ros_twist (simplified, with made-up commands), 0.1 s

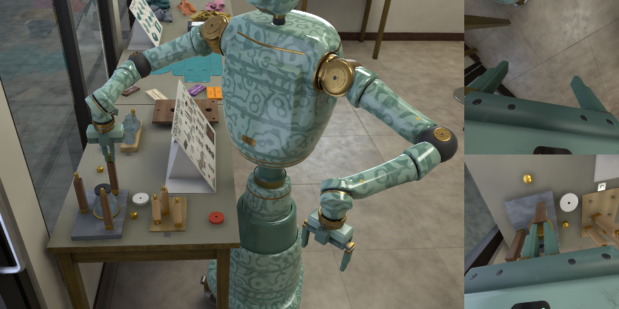R 472 -335 190, 0 0 -100, -73 69 0, 9. L 330 421 174, 0 0 -100, 0 100 0, 110. Base. Camera 1098 742 1051, -62 -53 -58, -66 75 3

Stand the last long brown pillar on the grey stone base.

right_twist: {linear: {x: 0.000, y: 0.003, z: -0.026}, angular: {x: 0.05, y: -0.02, z: 0.14}}
right_gripper: {position: 0.000}
left_twist: {linear: {x: 0.000, y: 0.000, z: 0.000}, angular: {x: 0.00, y: 0.00, z: 0.00}}
left_gripper: {position: 0.110}
cmd_vel: {linear: {x: 0.000, y: 0.000}, angular: {z: 0.00}}
